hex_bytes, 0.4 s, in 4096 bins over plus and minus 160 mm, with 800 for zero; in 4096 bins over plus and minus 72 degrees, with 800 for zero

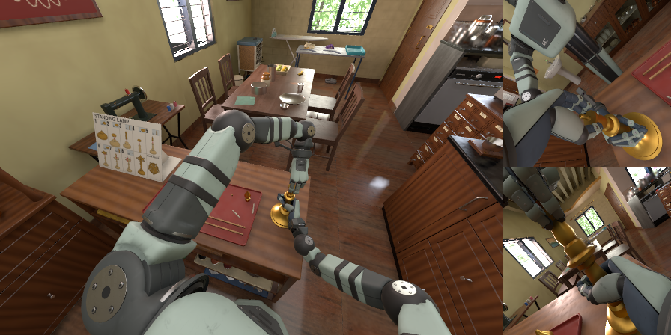R 116 593 399, -73 2 68, 68 -2 73, 0, tips 13 40 102, 17 43 106, 4 37 103, -10 38 102. L 147 489 370, 0 100 0, 11 0 99, 15, tips 16 -25 104, 20 -53 105, 5 -51 104, -9 -34 50. Base. Head 33 46. Camera 1548, 0 72 69, 100 0 0

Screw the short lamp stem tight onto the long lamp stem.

800800800800800800FFD8008008008008008008008008008008008007FD7FE80C7FD8099A4FE47EE7FE8008008008008008008008007F87F3800800800800800
